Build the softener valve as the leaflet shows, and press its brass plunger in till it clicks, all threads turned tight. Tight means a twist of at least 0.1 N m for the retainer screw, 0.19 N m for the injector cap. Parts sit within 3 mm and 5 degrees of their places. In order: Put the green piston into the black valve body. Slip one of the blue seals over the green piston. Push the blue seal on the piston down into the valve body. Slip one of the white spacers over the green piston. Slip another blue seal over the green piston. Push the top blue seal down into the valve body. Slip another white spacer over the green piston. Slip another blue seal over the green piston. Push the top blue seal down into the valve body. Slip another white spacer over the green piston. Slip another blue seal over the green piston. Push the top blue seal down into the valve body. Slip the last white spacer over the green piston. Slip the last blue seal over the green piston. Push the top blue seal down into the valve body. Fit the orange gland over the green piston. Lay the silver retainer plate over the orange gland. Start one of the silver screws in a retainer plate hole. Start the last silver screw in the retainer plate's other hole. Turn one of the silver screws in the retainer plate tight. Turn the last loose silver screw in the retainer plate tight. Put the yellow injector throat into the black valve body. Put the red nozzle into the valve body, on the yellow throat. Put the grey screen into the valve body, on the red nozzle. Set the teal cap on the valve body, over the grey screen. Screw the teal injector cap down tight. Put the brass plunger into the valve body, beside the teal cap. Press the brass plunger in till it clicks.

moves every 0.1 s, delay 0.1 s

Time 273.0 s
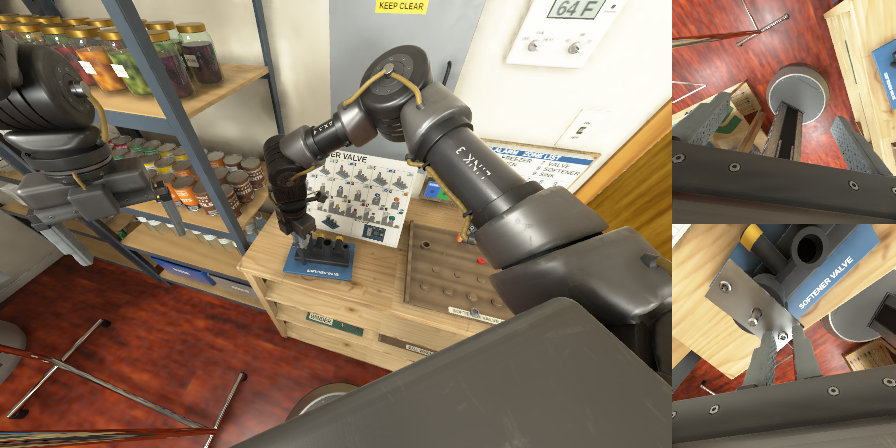C548 R472636351500600500580500440019e523532342 L420573302493599487581513557110e404475254 E480548

R500500499500498500500
hold
hold
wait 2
R500500501
hold
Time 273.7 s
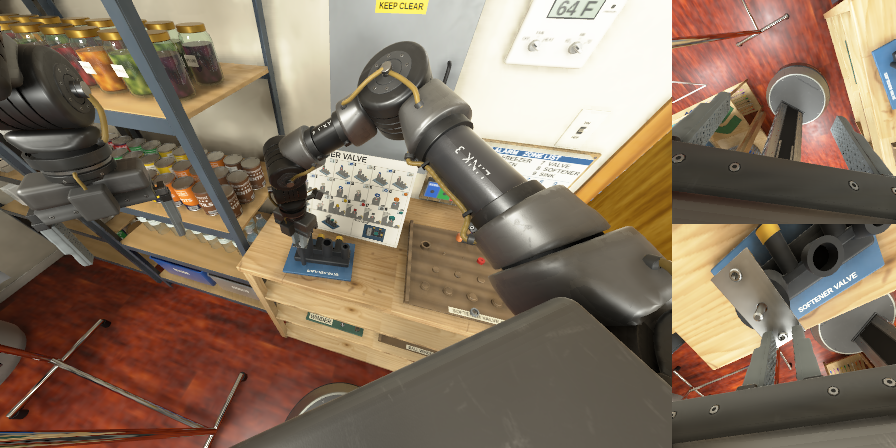C548 R472636351500600500587500450019e523531341 L420573302493599487581513557110e404475254 E480548

hold
hold
R500500500500500500497
hold
hold
R500500500500500500484
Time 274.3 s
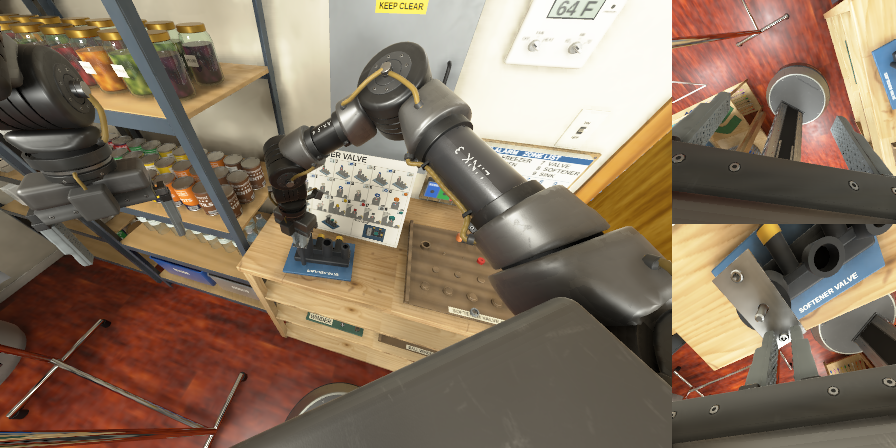C548 R472636351500600500587500450016e523531341 L420573302493599487581513557110e404475254 E480548

hold
hold
R500500500500512500500
R500500500500533500500
R500500500500549500500
